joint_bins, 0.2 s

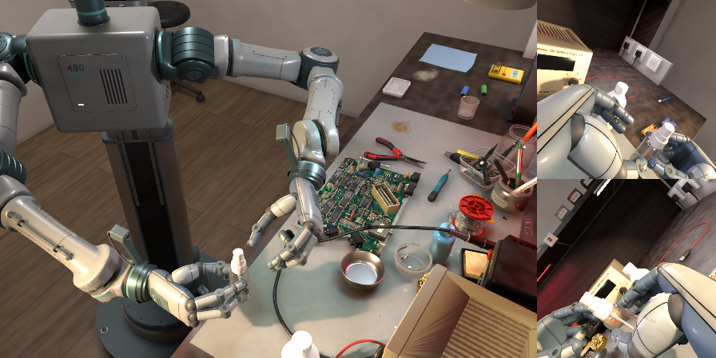R joints 67 -1 103 52 -4 -22 -11, 609 287 112, -30 95 3, 96 30 1, 24, tips 14 28 122, 24 67 123, 6 68 123, -8 29 64, -17 31 57. L joints 148 102 35 112 82 34 -125, 580 338 140, 44 -77 -47, -86 -51 1, 42, tips 15 -19 122, 23 -77 123, 6 -74 122, -9 -32 79, -18 -32 70. Torso joints 734. Camera 1054 306 694, -76 6 -65, 7 100 0

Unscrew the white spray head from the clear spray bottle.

128 128 128 128 128 128 128 25 128 128 128 128 129 129 128 128 128 128 128 128 128 128 128 128 128 128 128 128 128 128 163 128 142 128 124 114 126 128 148 110 128 128 128 128 128 128 128
